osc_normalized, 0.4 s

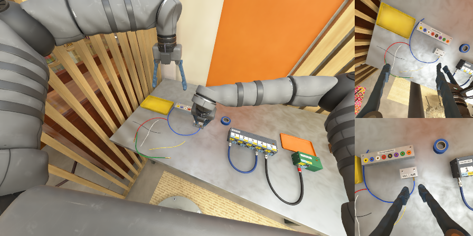R 510 -58 925, 34 -8 -94, -25 -97 -1, 25. L 544 113 1115, 0 0 -100, 0 -100 0, 124. Camera 97 11 1423, 64 10 -76, 15 -99 0

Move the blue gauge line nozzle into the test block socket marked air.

[-0.003, -0.003, 0.014, 0.000, 0.000, 0.000, 0.60, 0.000, 0.000, 0.000, 0.000, 0.000, 0.000, -1.00]
